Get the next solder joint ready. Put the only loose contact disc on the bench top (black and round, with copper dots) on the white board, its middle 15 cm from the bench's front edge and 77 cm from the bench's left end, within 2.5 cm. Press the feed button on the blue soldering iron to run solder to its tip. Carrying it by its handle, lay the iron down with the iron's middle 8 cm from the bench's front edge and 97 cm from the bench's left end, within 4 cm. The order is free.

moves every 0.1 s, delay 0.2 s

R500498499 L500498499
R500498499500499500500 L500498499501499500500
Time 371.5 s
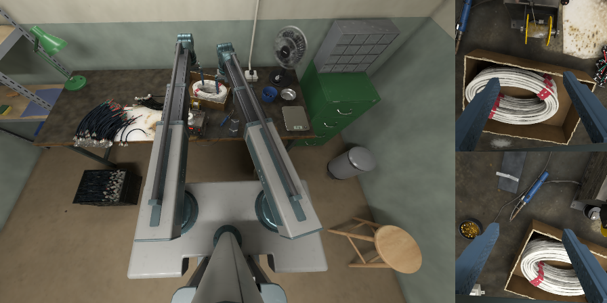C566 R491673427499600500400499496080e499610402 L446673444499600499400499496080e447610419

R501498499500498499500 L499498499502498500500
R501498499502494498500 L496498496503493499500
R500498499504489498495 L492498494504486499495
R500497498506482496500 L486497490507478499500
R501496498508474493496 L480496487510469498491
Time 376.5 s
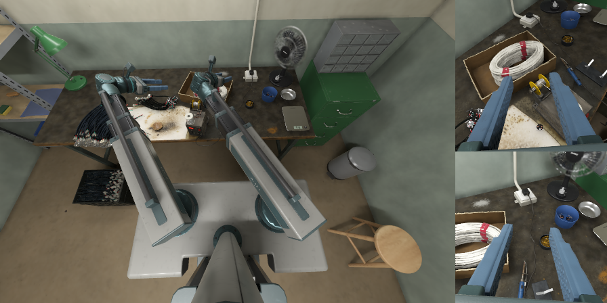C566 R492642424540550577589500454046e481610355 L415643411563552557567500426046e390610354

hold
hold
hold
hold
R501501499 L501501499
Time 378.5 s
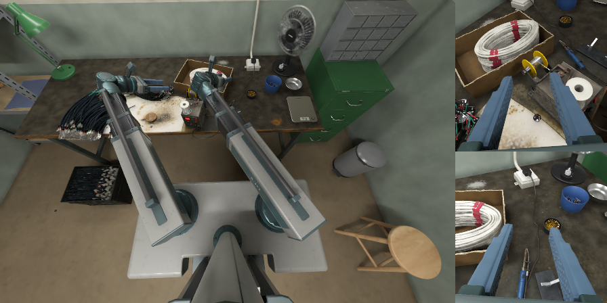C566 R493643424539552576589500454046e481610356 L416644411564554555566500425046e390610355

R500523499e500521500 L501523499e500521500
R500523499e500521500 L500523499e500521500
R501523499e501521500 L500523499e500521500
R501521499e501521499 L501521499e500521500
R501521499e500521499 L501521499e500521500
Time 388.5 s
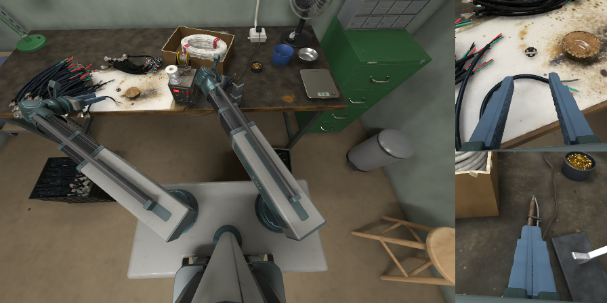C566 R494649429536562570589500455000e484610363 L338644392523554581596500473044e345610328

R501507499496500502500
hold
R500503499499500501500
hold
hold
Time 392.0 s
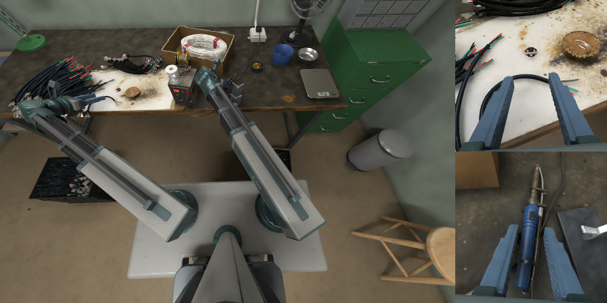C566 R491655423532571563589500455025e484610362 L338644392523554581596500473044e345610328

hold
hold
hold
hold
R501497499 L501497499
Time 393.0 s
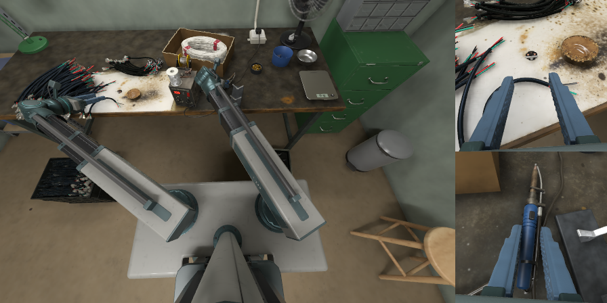C566 R491655423531571563589500455023e484611362 L338644392523554581596500473044e345611328

R501471499e498479497 L501471499e499479499
R500474499e499479500 L501474499e499479500
R501474499e499479500 L501474500e500479500
R501473499e499479499 L501473500e499479500
R501474499e499479500 L501474499e500479500
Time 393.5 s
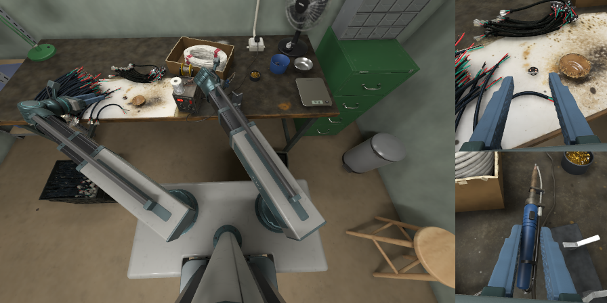C566 R491654423532570564589500455023e484610362 L338644392523553582596500473044e344610328

R501473499e499479500 L501474499e500479499
R501474499e499479500 L501474499e500479500
R501474499498500501500e499479500 L501474499e500479500
R501474500e499479501 L501474499e500479500
R501477500e500479502 L501477499e500479501
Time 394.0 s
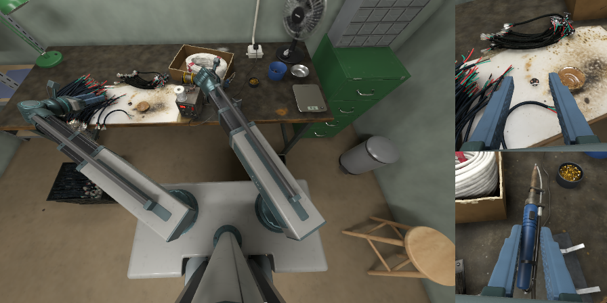C566 R491654423532570564589500455023e484611362 L338644392523553582596500473044e344611328

R501483499e501482503 L501483499e500482502
R501491499e501491502 Le500491502
Re500499501
hold
hold
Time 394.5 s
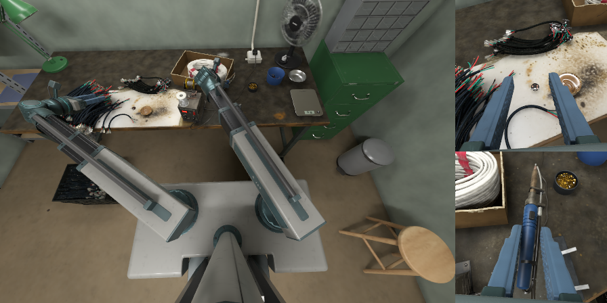C566 R491655423531571563589500455023e484610362 L338645392523554581596500473044e345610328

L501497499
hold
R500495497502500499500
R499491494505499498500
R493485486508496497500
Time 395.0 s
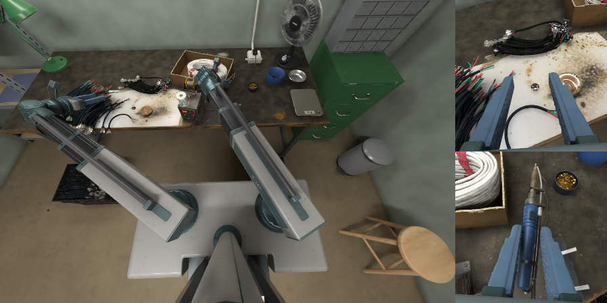C566 R491655423532571563589500455023e484610362 L338644392523554581596500473044e344610328

R486480477510494495500
R475480470510491495500
R465483467508487497500
R458489466505484499500
R454495466502483500500
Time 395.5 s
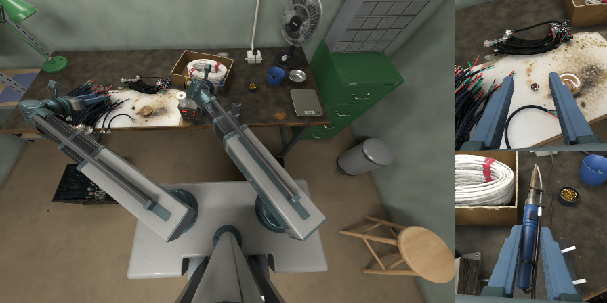C566 R480646410526557578595500469023e479610342 L338644392523554581596500473044e345610328

R452499466500482500500
R451500468499482500500
R451500475500482501500
R451499485500482501500
R451500492500482500500
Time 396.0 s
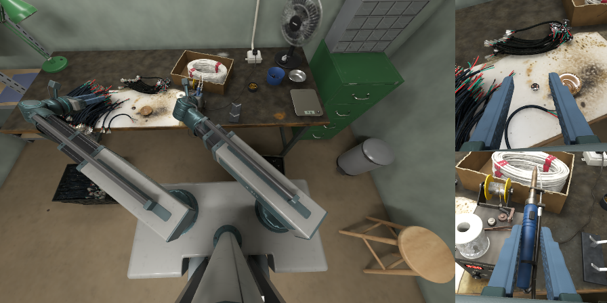C566 R453645393499555583600500502023e472610324 L338644392523554581596500473044e345610328

R451500496499482500500
R450499498499482501500
R451499499500482501500
R454499502500483500500
R457500505499484500500
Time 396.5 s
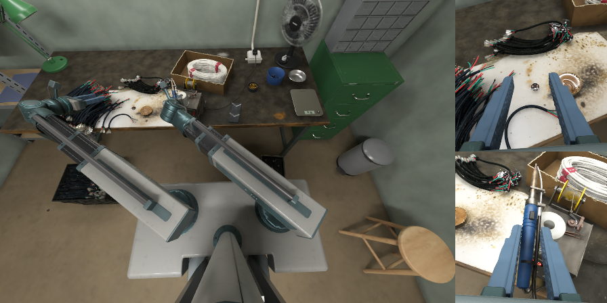C566 R425645391470555578593500536023e463610326 L338644392523554581596500473044e345610328

R465504506497487499500
R474509506495490497500
R485513506493494496500
R494514507492497496500
R499512505493499496500
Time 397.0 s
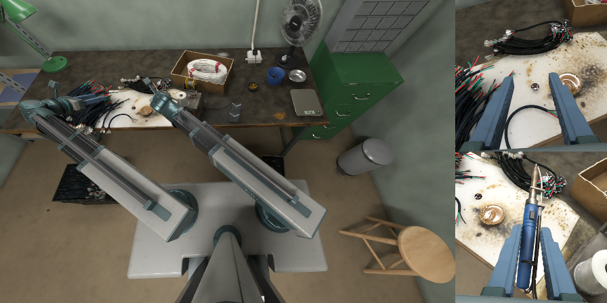C566 R408648394457560567584499555023e455610335 L338644392523554581596500473044e345610328

R501508503495500497500
R502503501
hold
R501499499500500500500
hold
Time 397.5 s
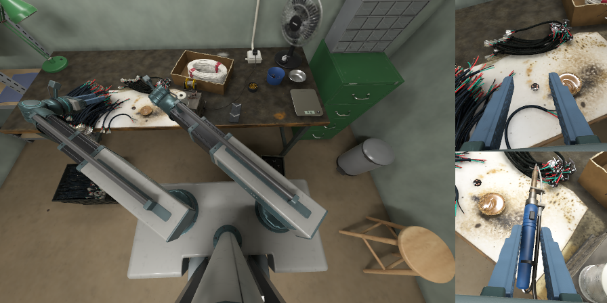C566 R407653396459569560583500556023e451610342 L338644392523554581596500473044e345610328

hold
R501501499 L501500499
R501505499e499507500 L501505499e499507500
R501512499e499513500 L501512499e499513501
R501518499e499519500 L501518500e499519501
R501523499e498522501 L501523500e500522502
R501527499e497522503 L501526499e500522503
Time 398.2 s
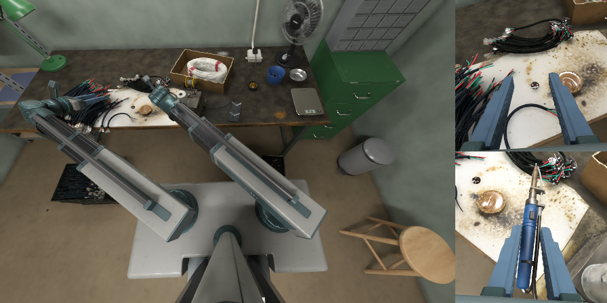C566 R407653396459569560583500556023e451610342 L338644392523554581596500473044e345610328

R501526499e497521503 L501525499e500521502
R501524500e498521502 L501524499e499521501
R501523500e499521501 L501522499e499521501
R501524499e499521500 L501523499e499521501
R501524499e499521500 L500523499e499521501
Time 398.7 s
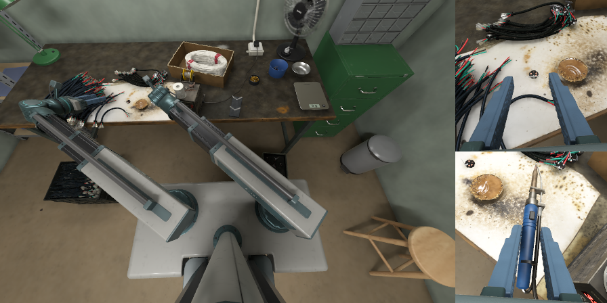C566 R407654396460570559583500556023e450610343 L338645392523556580596500473044e345610329

R501522499e499521500 L501522499e499521500
R501523499e499521500 L501522499e499521501
R501523499e499521500 L501522499e499521501
R501523499e499521500 L500522500e499521501
R501521499e499521499 L501520500e499521500
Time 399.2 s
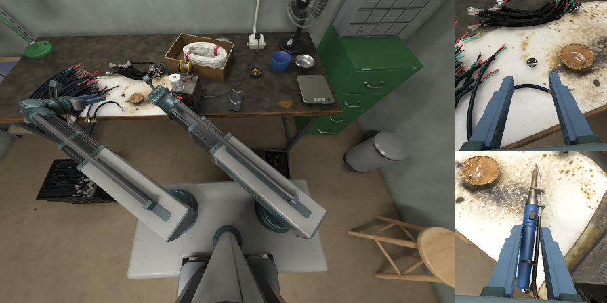C566 R407654396460570559583500556023e450611343 L338645392523556580596500473044e345611329

R501517499e501521498 L501516499e499521498
R501511499501501501500e500515498 L501510499e499515498
L501503499
hold
hold
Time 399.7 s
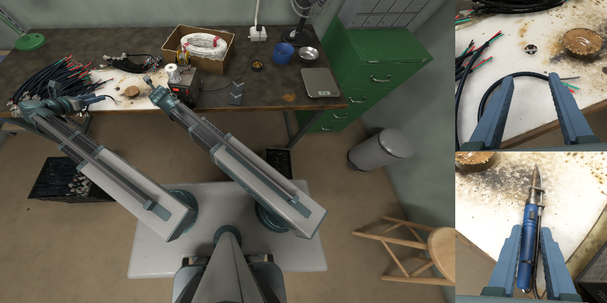C566 R407653396459569560583500556023e451610342 L338644392523554581596500473044e345610328

hold
R500499500500500500510
R500499500500500500503
R501499499500500500508
R501499499
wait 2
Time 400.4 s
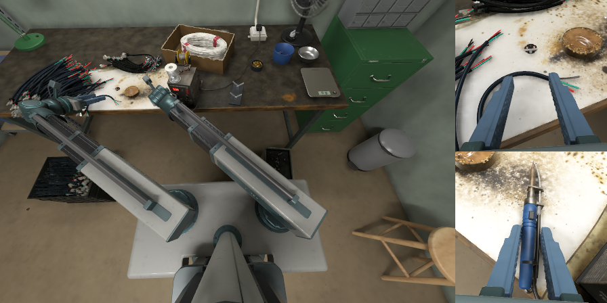C566 R407653396460569560583500556031e451610342 L338645392523555581596500473044e345610328

R501499500500500500507
hold
R501498499500500501512
hold
hold
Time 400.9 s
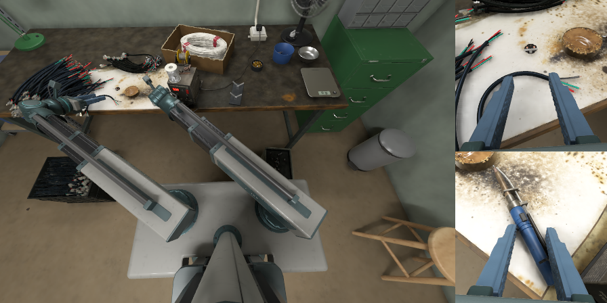C566 R407654396459569560583500556043e451610342 L338645392523555581596500473044e345610328

hold
R500498500
R500493501503501502500
R501487499506501504500
R503480493510500506500
R506475486512501507500
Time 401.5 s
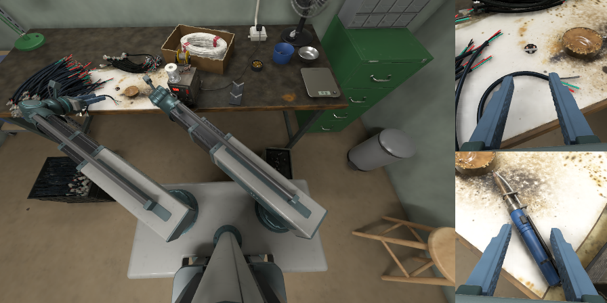C566 R407652396458566562583500556049e451610342 L338645392523555581596500473044e345610328

R511477474510502507500
R514481464508503505500
R517488460505503503500
R517495461502503501500
R513498470
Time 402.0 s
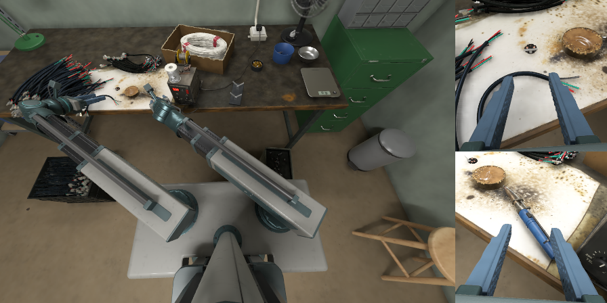C566 R412642383454550574585500553049e459610325 L338645392523554581596500473044e345610328

R509499480500502500500
R505499491
R502499497
hold
hold
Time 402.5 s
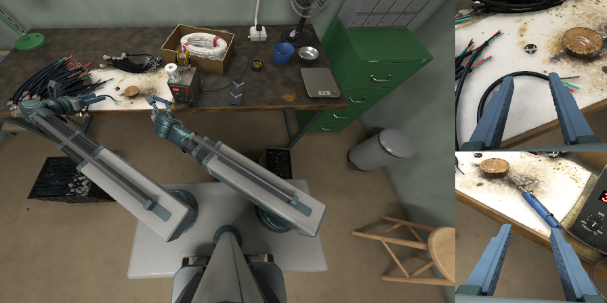C566 R417641372457549575587500550049e465610311 L338645392523554581596500473044e345610328

hold
hold
R500499500
hold
hold
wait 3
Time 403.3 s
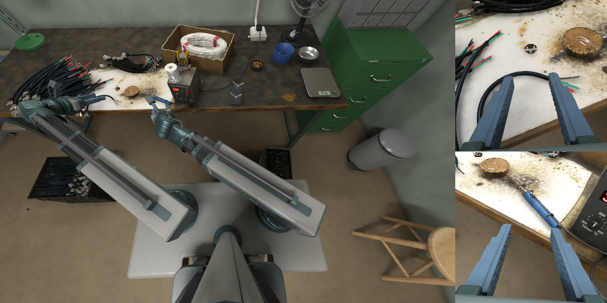C566 R417641372457549575587500550049e465610311 L338645392523554581596500473044e345610328

hold
hold
hold
hold
hold
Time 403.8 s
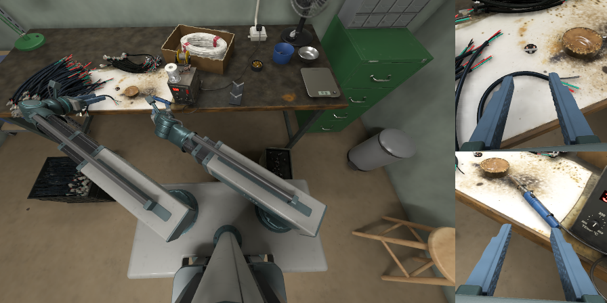C566 R417641372457549575587500550049e465610311 L338645392523554581596500473044e345610328

done
